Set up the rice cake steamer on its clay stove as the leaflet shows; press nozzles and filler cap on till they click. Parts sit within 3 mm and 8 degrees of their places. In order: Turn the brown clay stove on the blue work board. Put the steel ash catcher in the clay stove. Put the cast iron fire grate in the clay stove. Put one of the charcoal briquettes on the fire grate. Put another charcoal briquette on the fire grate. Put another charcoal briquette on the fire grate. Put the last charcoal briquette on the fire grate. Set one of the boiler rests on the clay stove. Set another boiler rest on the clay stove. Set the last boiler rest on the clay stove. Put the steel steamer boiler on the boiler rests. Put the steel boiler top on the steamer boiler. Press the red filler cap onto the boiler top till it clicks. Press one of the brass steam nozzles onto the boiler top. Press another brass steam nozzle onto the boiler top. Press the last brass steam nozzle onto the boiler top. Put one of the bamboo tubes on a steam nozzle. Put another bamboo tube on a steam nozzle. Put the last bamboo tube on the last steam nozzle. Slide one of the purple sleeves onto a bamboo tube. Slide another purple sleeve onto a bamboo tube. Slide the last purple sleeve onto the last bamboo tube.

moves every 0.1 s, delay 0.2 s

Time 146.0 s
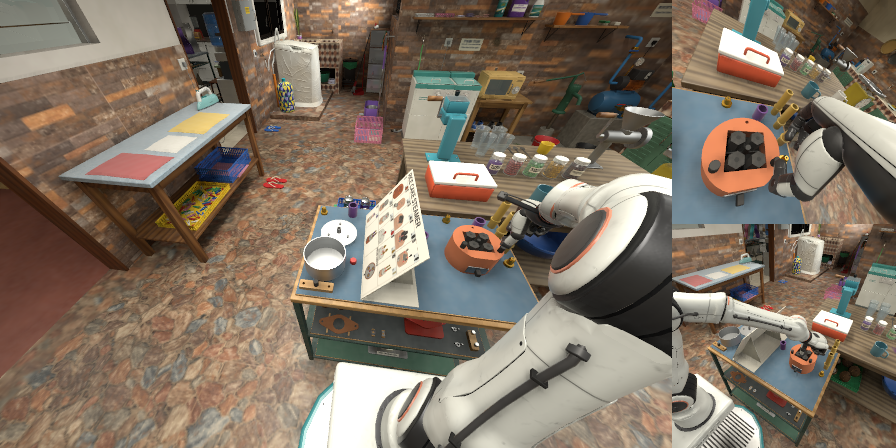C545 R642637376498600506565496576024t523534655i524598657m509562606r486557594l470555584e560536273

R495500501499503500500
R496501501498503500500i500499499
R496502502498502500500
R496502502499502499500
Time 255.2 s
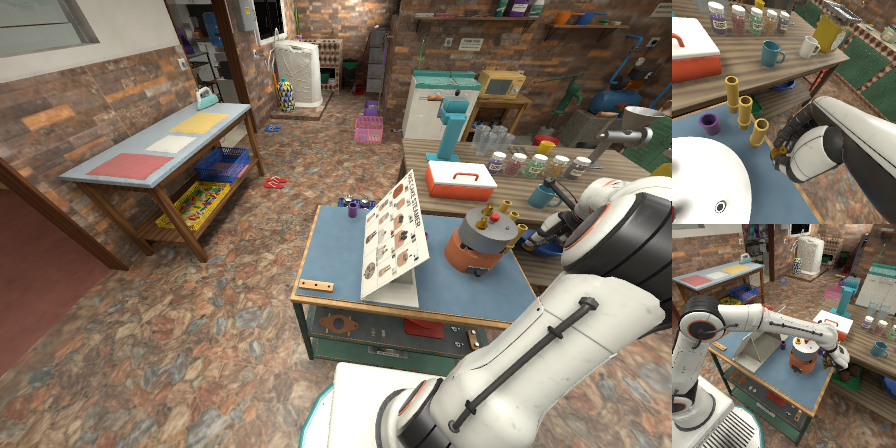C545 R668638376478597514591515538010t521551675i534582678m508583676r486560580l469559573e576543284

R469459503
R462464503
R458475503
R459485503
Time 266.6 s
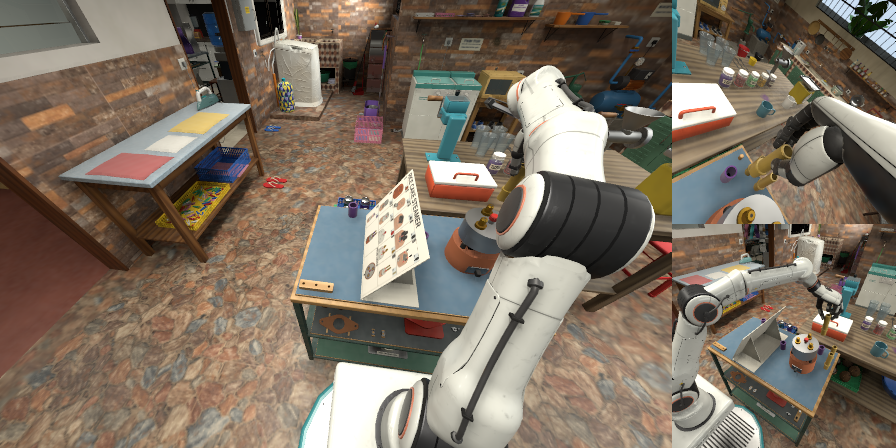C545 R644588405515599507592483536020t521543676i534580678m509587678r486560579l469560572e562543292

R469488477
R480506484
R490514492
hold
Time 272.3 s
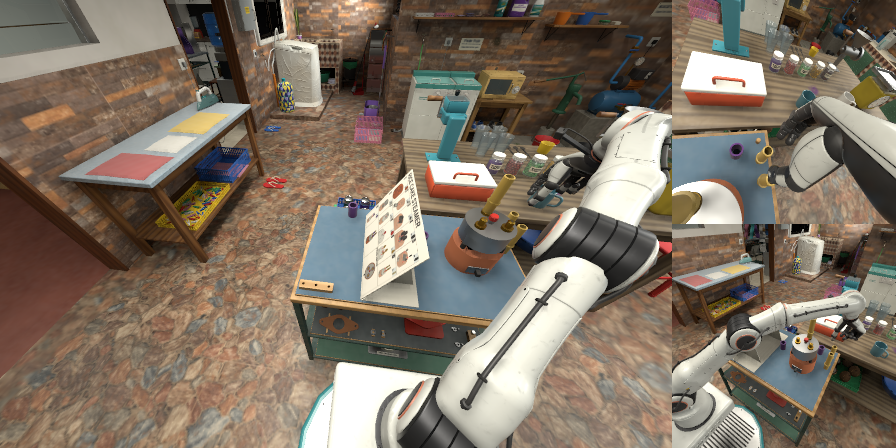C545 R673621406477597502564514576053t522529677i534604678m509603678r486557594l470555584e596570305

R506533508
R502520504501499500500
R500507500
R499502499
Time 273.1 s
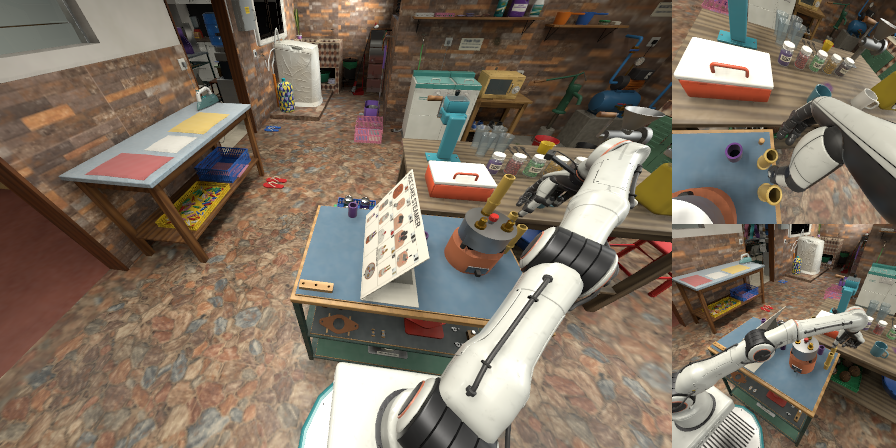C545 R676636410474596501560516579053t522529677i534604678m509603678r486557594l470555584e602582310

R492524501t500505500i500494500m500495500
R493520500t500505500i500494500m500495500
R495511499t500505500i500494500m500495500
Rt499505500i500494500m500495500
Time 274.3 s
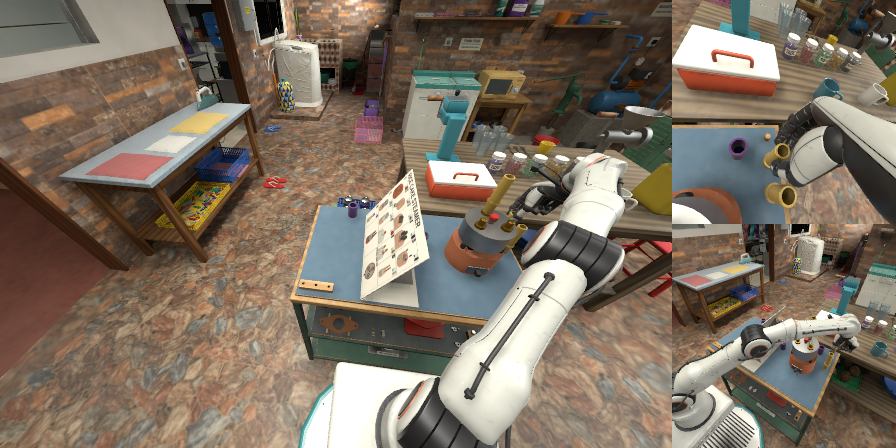C545 R674647410474597501560515579025t521542677i534588678m509588678r486557594l470555584e600578309

Rt501512497i499492498m500496498r500500496l501501496
Rr500500496l501501496
Rr500500496
Rr500501496l500501497
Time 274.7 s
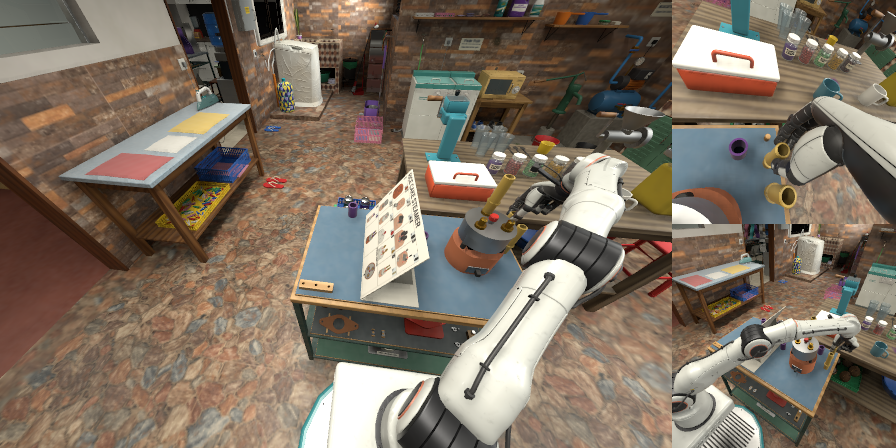C545 R674646410474597501560515579023t521544677i535587679m509588677r486557588l470556579e599578309

R499498499r500501496l500501497
R499489499
R500478499r499501497l500501497
R502468499t502512497r499501497
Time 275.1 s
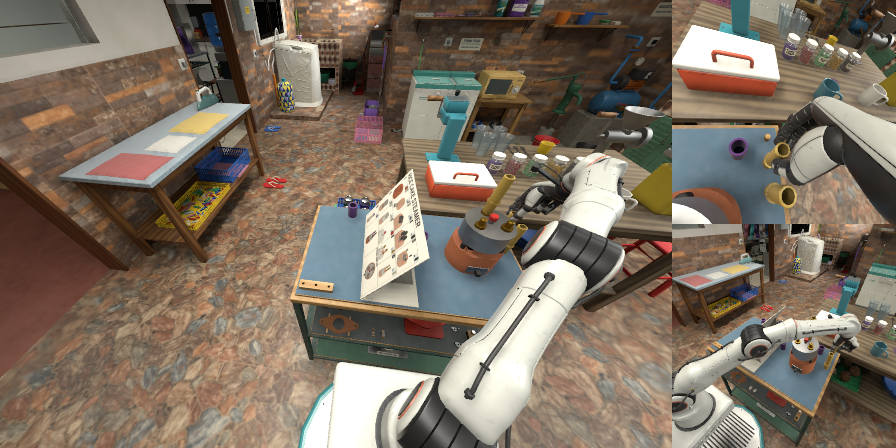C545 R674645410474596501560516579023t521544676i535588679m509588677r486557583l470557575e599577309

R505465499i498491497m500496499r499502498l500501498
R503462498t503514497i498490497m500495499l500501499
R497457494t503515496m500494498r500502499
R489453489r500502499
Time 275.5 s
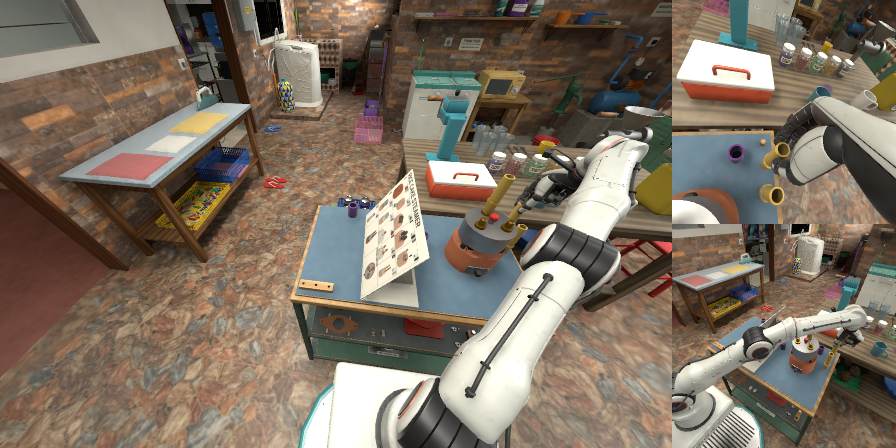C545 R675631410474597501560515579022t521544676i535587679m509588677r486559580l469559573e601582310

R482453484i497490497
R478456480
R476458478
R475459477
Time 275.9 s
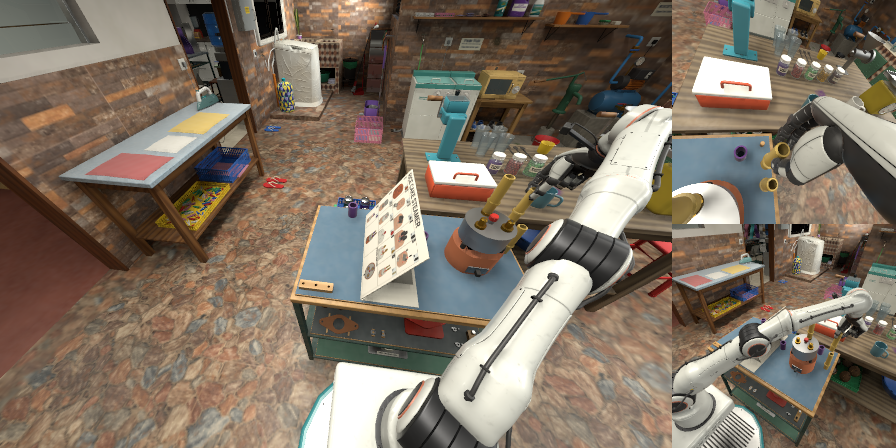C545 R669611404474597502560515579022t521544677i534588679m509588677r486561580l469559572e597570305

R475460477
R474461476
R474461475
R473462474
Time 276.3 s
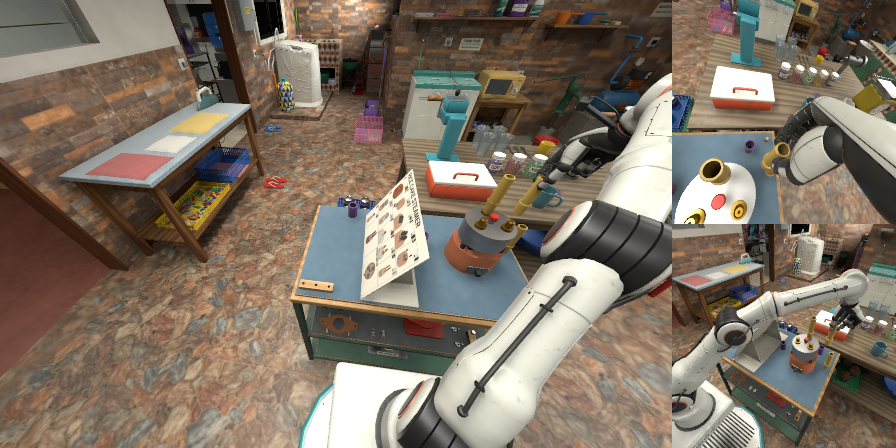C545 R659594395474597502560515578022t521544677i534588679m509588677r486561580l469559572e586555296

R472465473
R471474473
R471492473499499501500
R476509478
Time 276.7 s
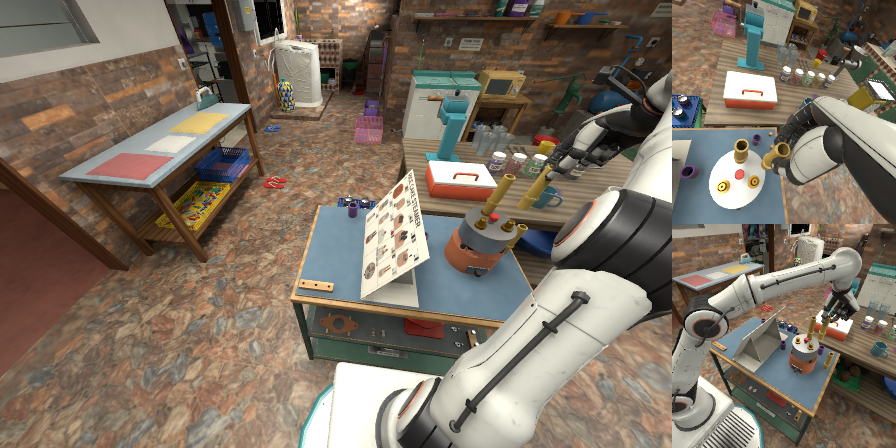C545 R646580382475597502560514579022t521544677i534588679m509588677r486561580l469559572e575544285

R487519488
R496518496
R499510499
hold
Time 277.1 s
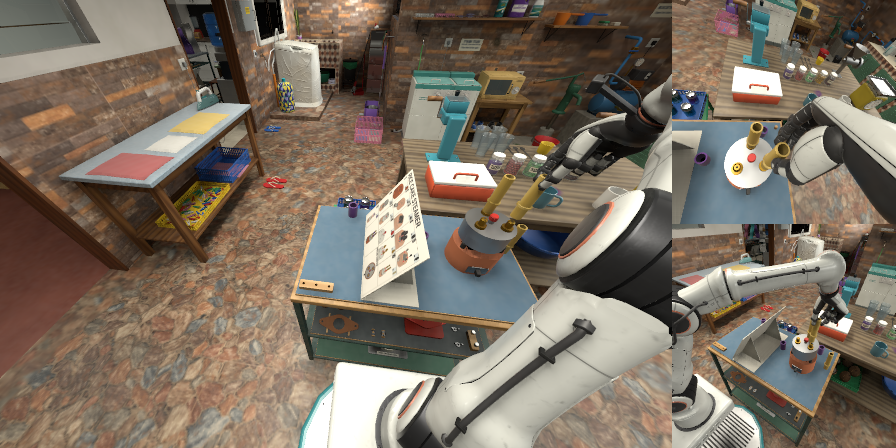C545 R641586378474597501560515579022t521544677i534588679m509588677r486561580l469559572e568539278

hold
hold
hold
R499500499501500499500
R497501498502500497500
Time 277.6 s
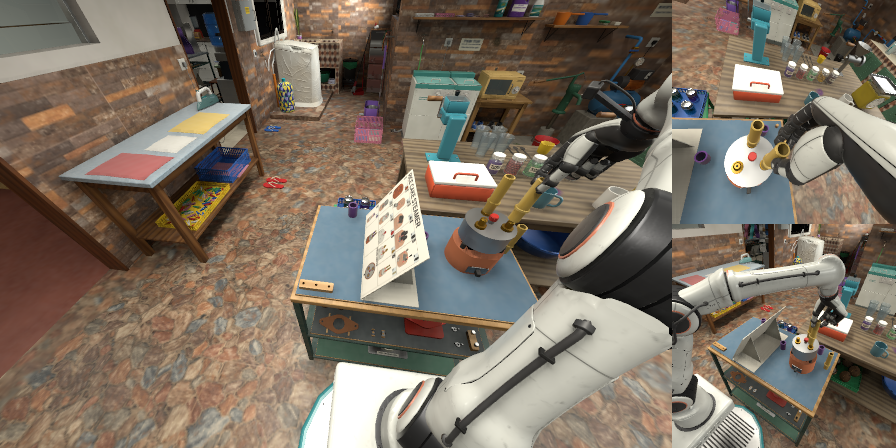C545 R641587378474596501559516579022t521544677i534588679m509588677r486561580l469559572e568539278

R496502497503500496500
R496502497503500496500
R498503497
R499504498501500499500
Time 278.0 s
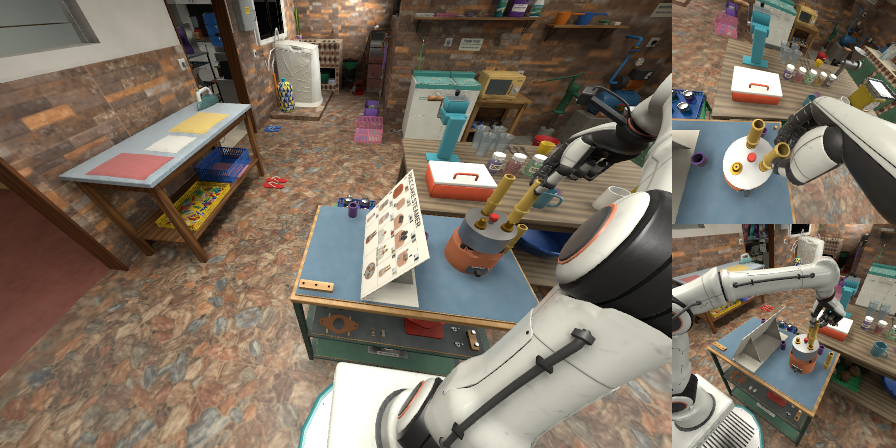C545 R641588377478598504560510579022t521544677i534588679m509588677r486561580l469559572e564537275

R499505499
R499505499
R499504499
R499504499
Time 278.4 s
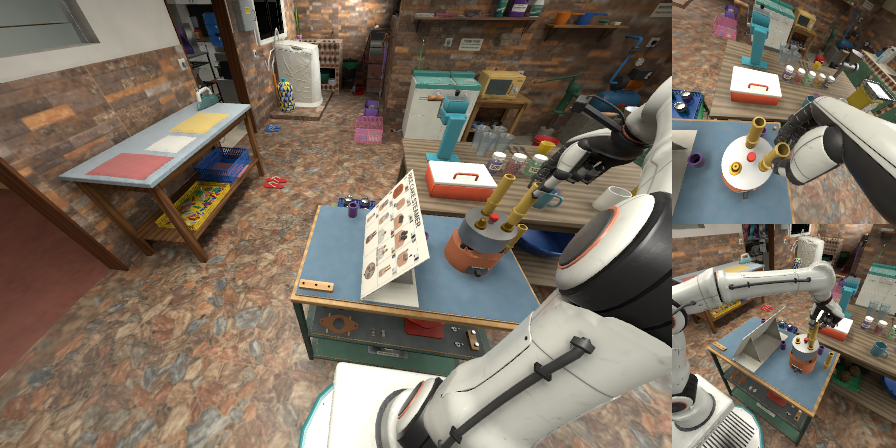C545 R640591377479598505560509579022t521544677i534588679m509588677r486561580l469559572e563536274

R499505499
R499505499
R499505499
R500504499t502511497i499491497m500497499
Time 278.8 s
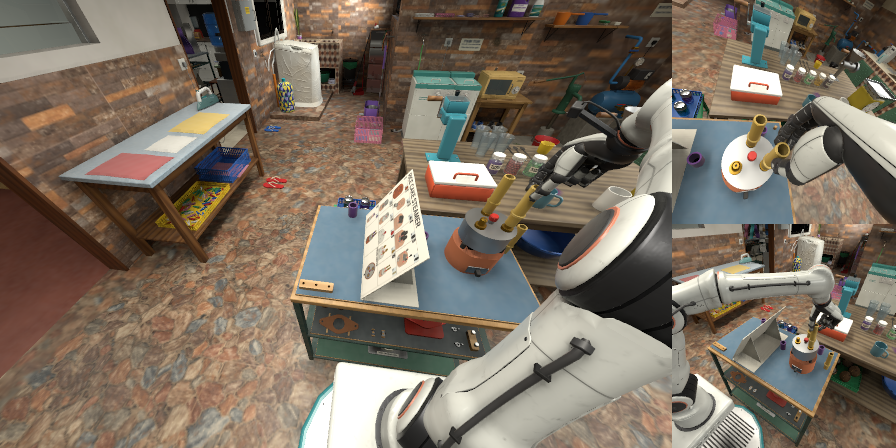C545 R640593377479598505560509579022t521544677i534588679m509588677r486561580l469559572e563536274

R500504499t502510498
R499505499
R499505499
R499504500
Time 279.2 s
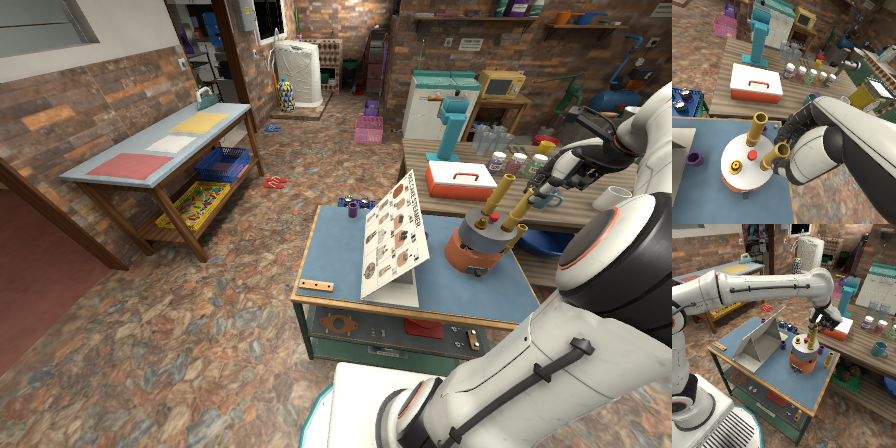C545 R640596377479598505560509579023t521543677i535587678m509587677r486561580l469559572e563536274

Rt502512497
R499499499t502514496i498491497m499496498
hold
Ri498490497m500496499
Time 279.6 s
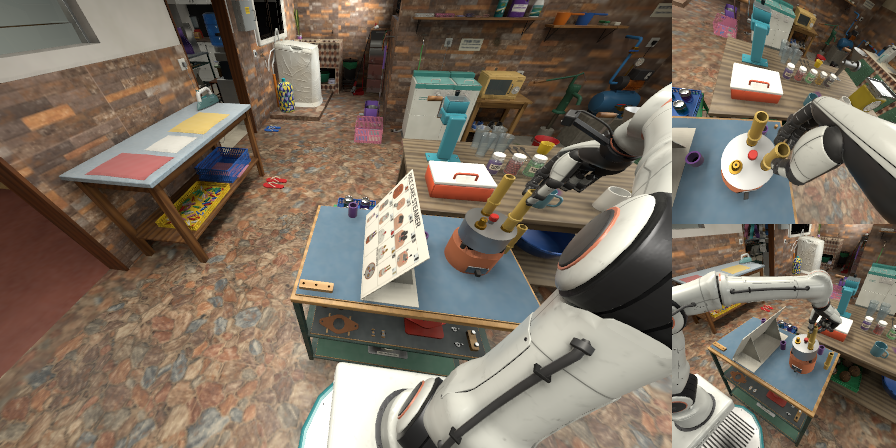C545 R640596377479598505560509579022t521543677i535587678m509587677r486561580l469559572e563536274

hold
hold
hold
Rt501510498i498493498m500497499
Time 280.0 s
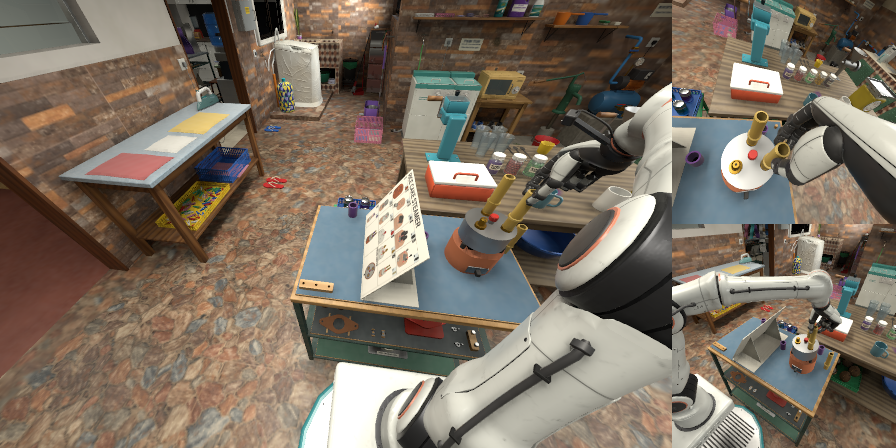C545 R640596377479598505560509579022t521544677i535587678m509587677r486561580l469559572e563536273

R500500499t500503500i499498500m500499500
Rt500499500i500501500m500501500
Rt500499500i500501500m500502500
R499500500t500498500i500502500m500502500
R499497500t500498500i500502500m500503500
R499487499t500494499i500507499m500506500r500499502l500499502
R500476499t500490499i500512499m500511500l501498505
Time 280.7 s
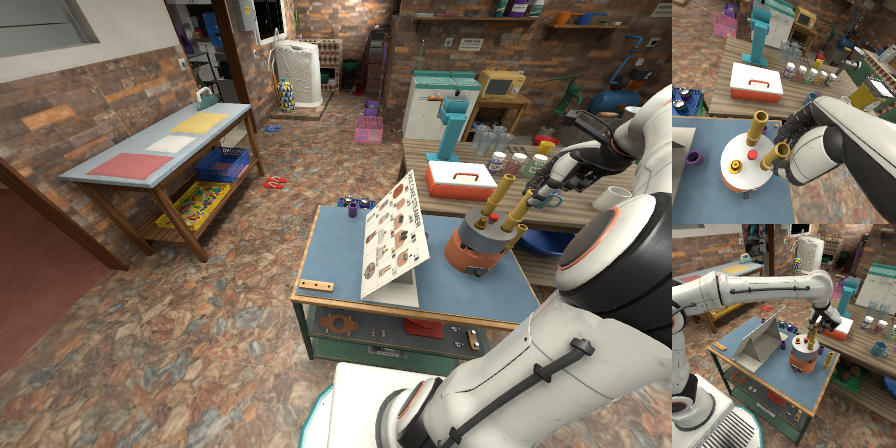C545 R640596377479598505560509579028t521541677i535590679m509590677r486561580l469559572e563536274

R501463500500499499500t500490500i499512500m500511501r500498508l502496506
R504458502500497499500m500508500r500498506l501498507
R512473507500492498500
R521495512499486496500m500501500r500500503l500501504
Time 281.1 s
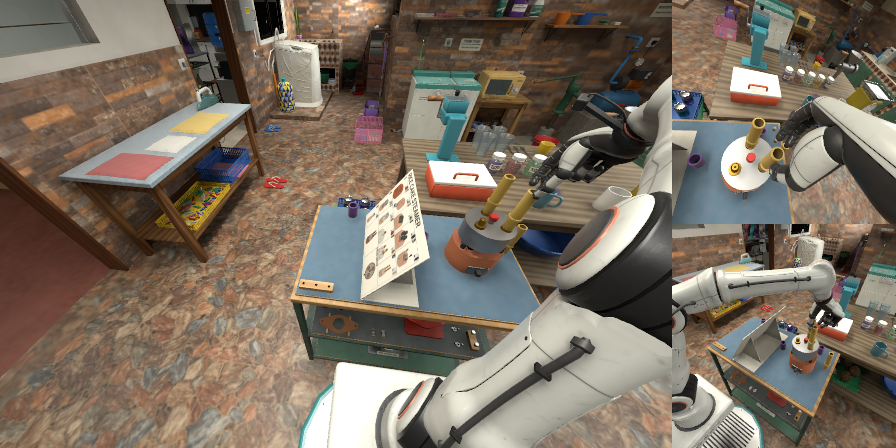C545 R641582378480598505559508581052t521530677i534603678m509602678r486558587l470555579e565537275

R525511515499482495500r500500503l501500503
R526517514500482495500r500500503
R526520513501483496500r500500503l501499502
R526523513502483496500r500500503l500500501
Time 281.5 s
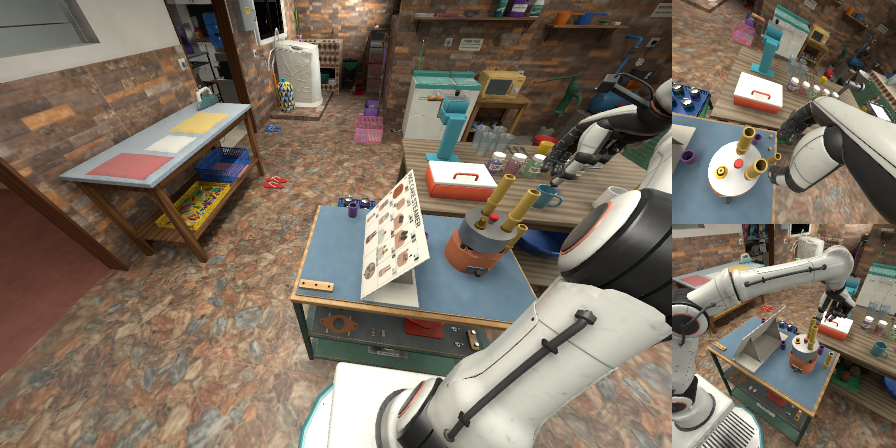C545 R650582382486599500541506591053t521529677i534604678m509604678r486558590l470556583e577544284

R524528514502483495500r500499502
R524534513502483495500
R521541511502485496500
R518547509502488496500
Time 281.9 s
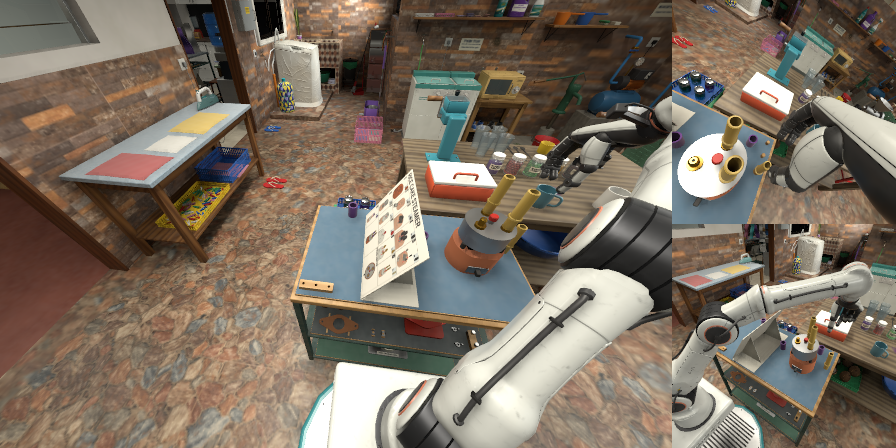C545 R662594389493600498516503599053t521529677i534604678m509603678r486557593l470556585e590555293

R513548506502491497500
R509550504502494498500
R505550501501497499500
R501547500501498499500
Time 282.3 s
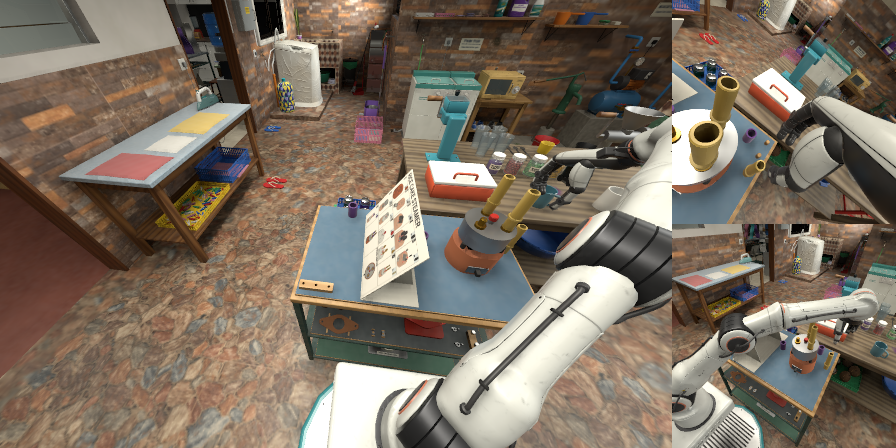C545 R669614393498600500499500600053t521529677i534604678m509603678r486557593l470556585e596562296

R499538499
R499525499
R499512499
hold
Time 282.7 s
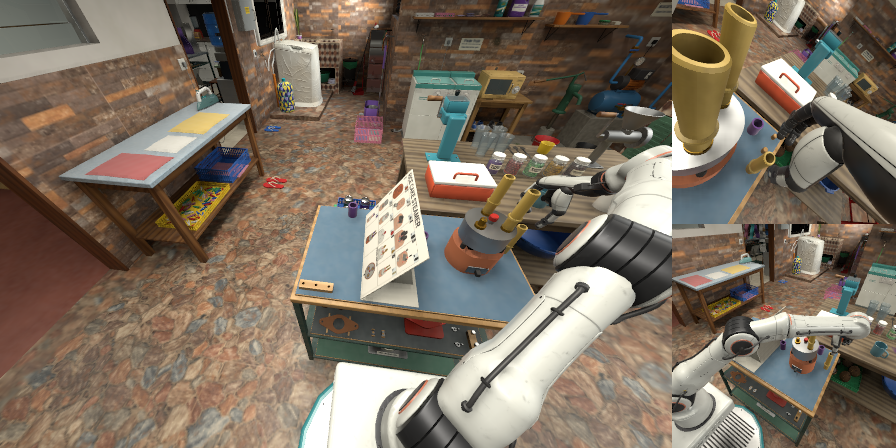C545 R671633393499600500496500600053t521529677i534604678m509603678r486557593l470556585e596563297

hold
hold
hold
hold
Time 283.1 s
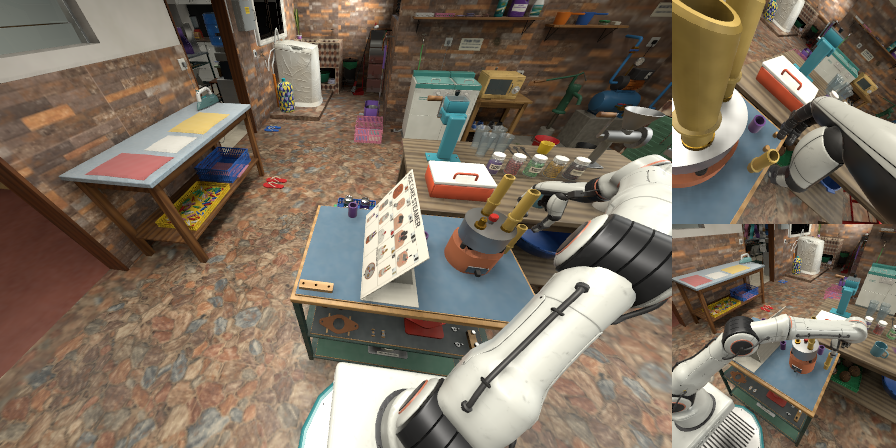C545 R671635393499600501496499600053t521529677i534604678m509603678r486557593l470556585e596563296

R498510499t500506500i500494500m500495500
R498521499
R498525500t500505500i500494500m500495500
R499521500500501499500t500505500i500494500m500495500
R499511499i500494500m500495500
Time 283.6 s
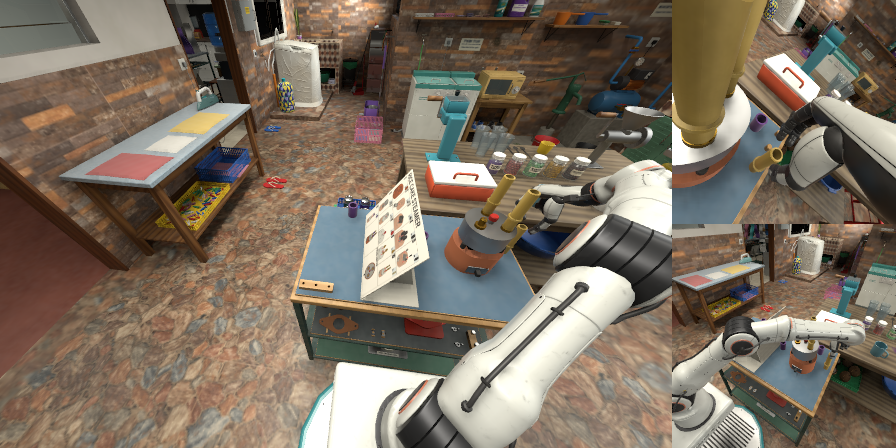C545 R671642393499600500496500600043t521534677i534598678m509599678r486557593l470556585e597564297

Rt500505500i500494500m500495500
R499498499t500505500i500494500m500495500
Rt500505500i500494500m500495500
R499499499t500505500i500494500m500495500
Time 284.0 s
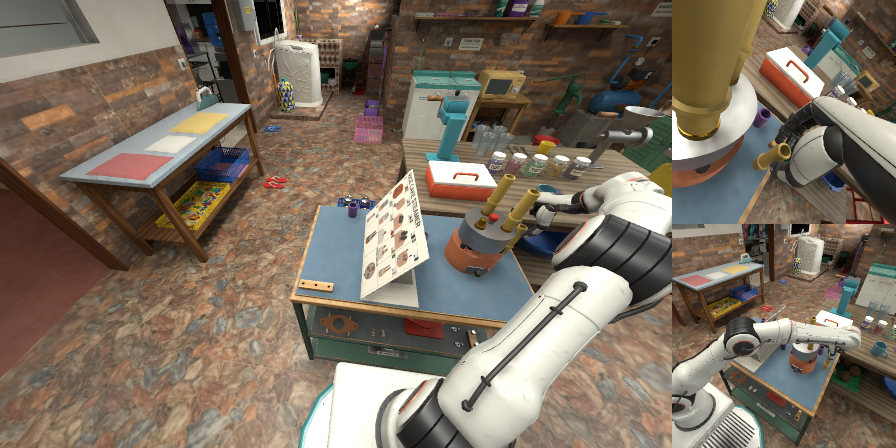C545 R671646393500600500497500600029t521540677i534590678m509592678r486557593l470556585e597563297

Rt500500499i500498500m500495500
Ri500499499m500495500
Rt501506499i499496499m500499499
Rt501513498i499494499m500499499r500501497l501500497
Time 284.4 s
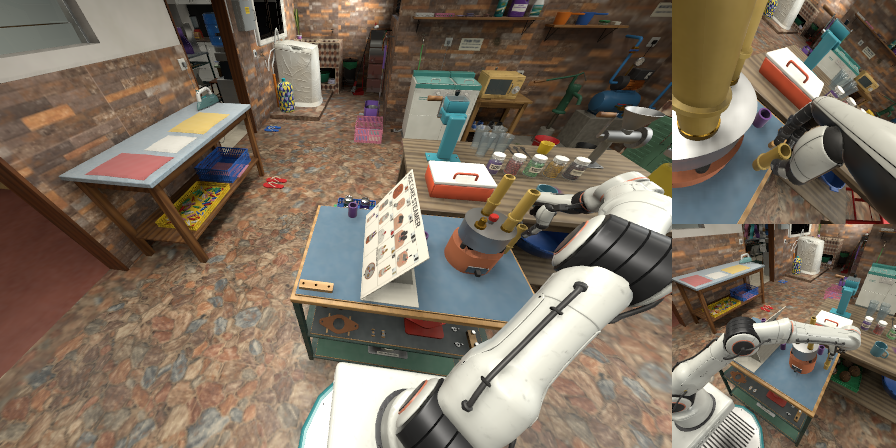C545 R671646393500600500497500600025t521541677i534587678m509586678r486557593l470556585e597563297

Rt501515497i499493498m500498498r500500496l501501496
Rt501512497m500495498r500500496
Ri499492497r500500496l501501496
Rt501512497r500500496
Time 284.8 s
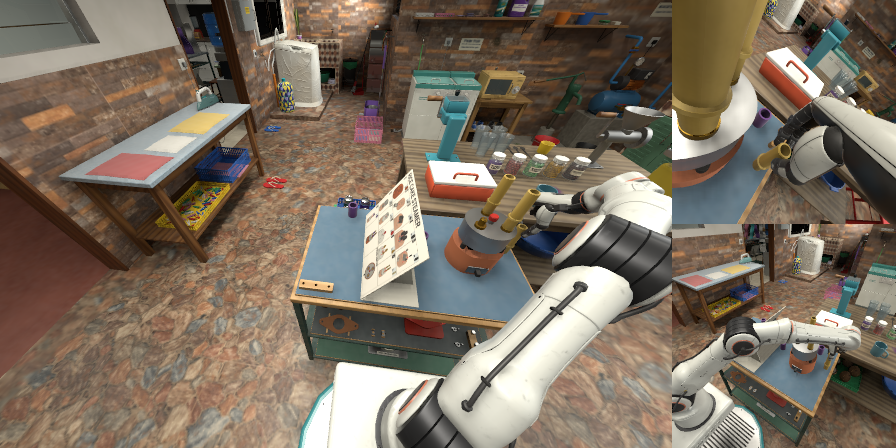C545 R671646393500600500497500600022t521544677i534586679m509587678r486557590l470556581e597563297

Rr500501496l500501497
Rt502513497i498492498r499501496l500501497
Rm500494498r499501496l500501497
Rr500501496l500501497
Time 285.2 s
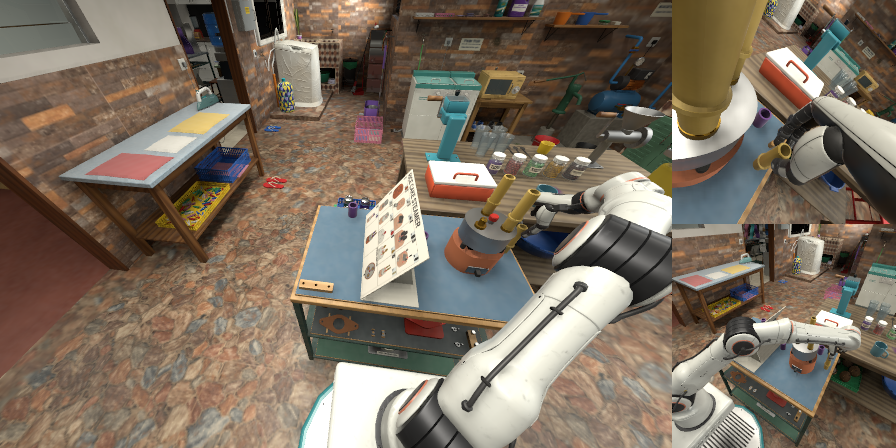C545 R671646393500600500497500600022t521544677i535586678m509587678r486558585l470558577e597563297

R499498499t502514497r500501497l500501497
Rt501514496r500502498
Ri498491497
Rt502515496r499502499
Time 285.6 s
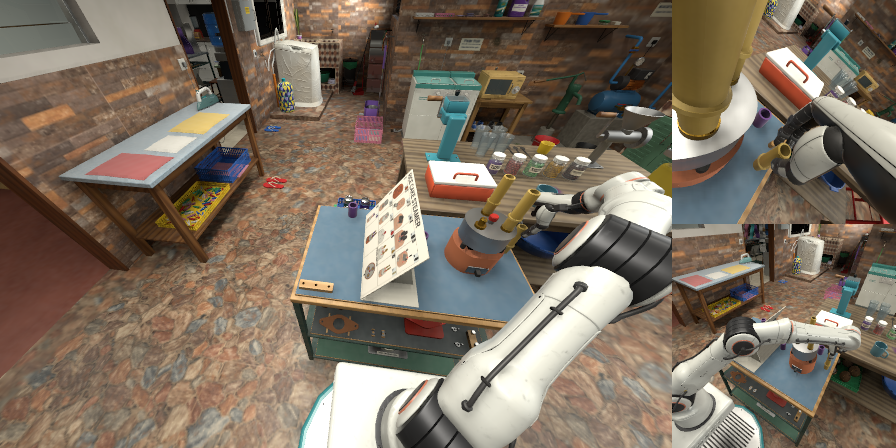C545 R671646393500600500497500600021t521544677i534586679m509587678r486559581l469559573e597563297

Rm499494497
R498493500
R499482500t502516496m500493497
R499468499
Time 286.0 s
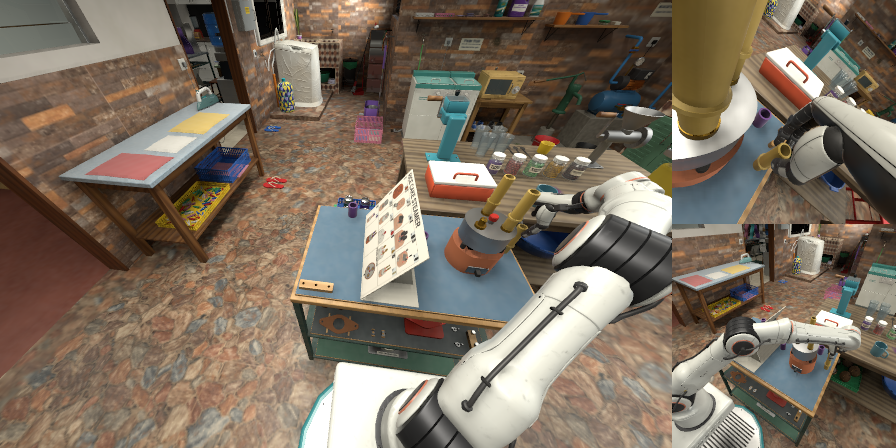C545 R670645393500600500497500600021t521544677i534586678m508587678r485561580l469559573e596563297

R499457499i499490497
R498452496
R496449492
R493452484
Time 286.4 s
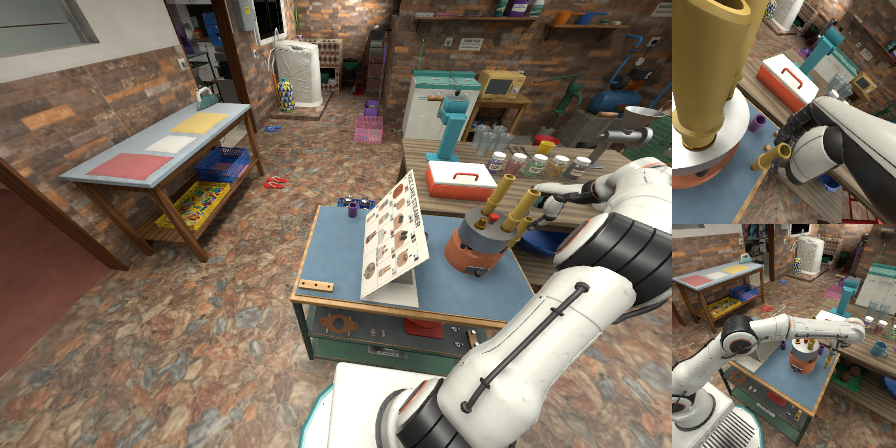C545 R670631393500600501497499600021t521544677i535586678m509587678r485561580l469559573e595561296

R489456476
R485463468
R482468462
R481474458
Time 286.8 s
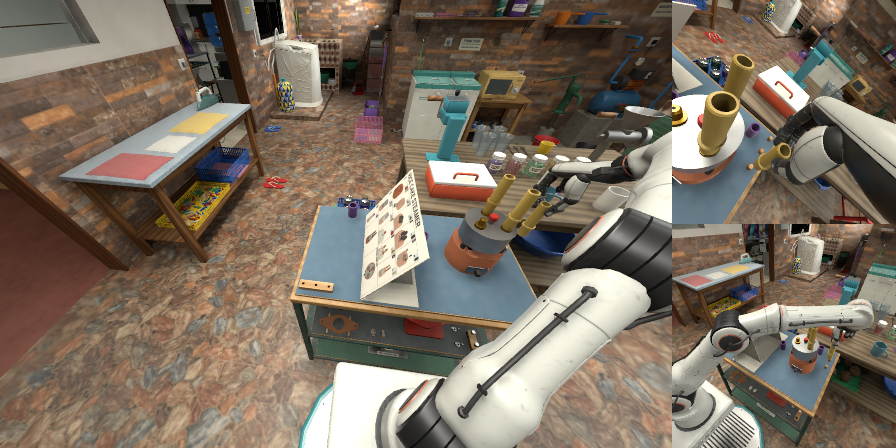C545 R667612385501600501497499600021t521544677i535585678m509587678r485561580l469559573e589552288

R479478456
R476479457
R470478462
R464476471
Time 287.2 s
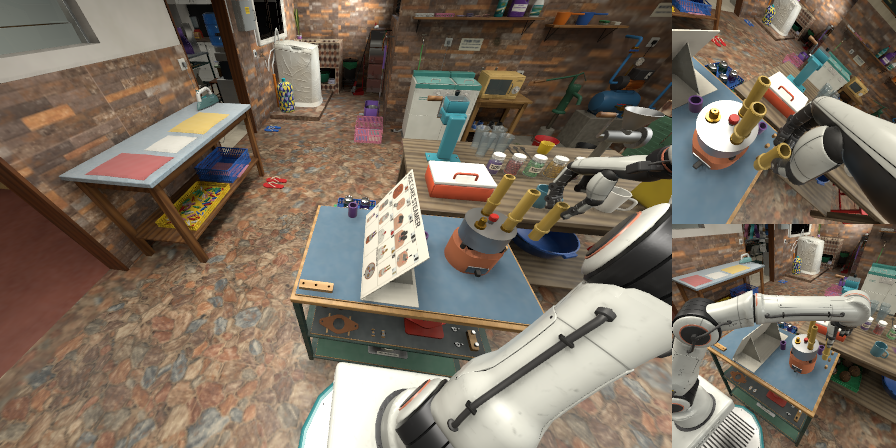C545 R659601368501600502497498600021t521544677i535585678m509587677r485561580l469559573e576541276

R459475483
R457476497
R456477511
R457480521499499502500
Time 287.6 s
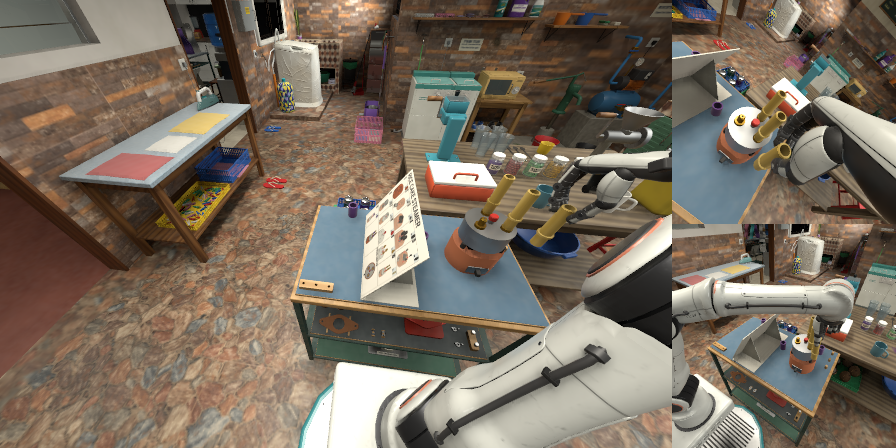C545 R644591358501600502497498600021t521544677i535585678m509587677r485561580l469559573e561535267

R459483527
R464489532
R470496536
R481505533
